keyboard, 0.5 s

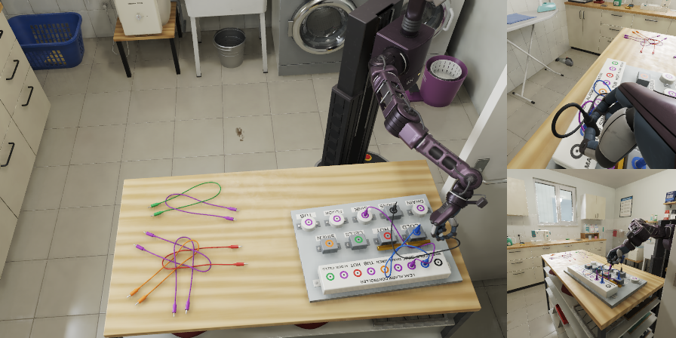R 549 1258 684, 20 81 -55, -98 13 -16, 1, tips 14 29 90, 15 48 92, 5 38 53, -9 36 47, -18 35 43. Base. Camera 1427, -2 79 61, 100 3 0

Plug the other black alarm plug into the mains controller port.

> f49 w1 k3 e5 l1 x1
